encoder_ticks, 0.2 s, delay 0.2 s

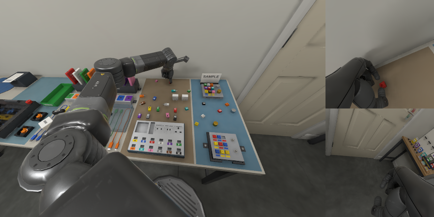R joints 102 107 -89 128 71 -65 37, 360 -457 123, 0 0 -100, 98 -20 0, 10, tips 18 29 107, 18 65 108, 7 43 74, -10 40 66, -21 39 59. L joints 91 47 -93 64 64 -69 67, 633 418 16, -12 -12 -99, -72 -67 17, 10, tips 18 -29 107, 18 -65 108, 7 -43 74, -10 -40 66, -21 -39 59. Torso joints 219. Base. Head 37 46. Camera 112 48 500, 47 42 -78, 60 -80 -7
3204,3263,1037,3509,2856,1307,2470,10,18,29,107,18,65,108,7,43,74,-10,40,66,-21,39,59,3083,2588,986,2782,2782,1264,2811,10,18,-29,107,18,-65,108,7,-43,74,-10,-40,66,-21,-39,59,219,0,0,2048,2472,2569

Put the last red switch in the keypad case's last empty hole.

3204,3263,1037,3509,2856,1307,2470,11,18,29,107,17,64,108,7,44,74,-10,41,66,-21,39,59,3064,2583,984,2775,2771,1280,2820,10,18,-29,107,18,-65,108,7,-43,74,-10,-40,66,-21,-39,59,219,0,0,2048,2472,2569
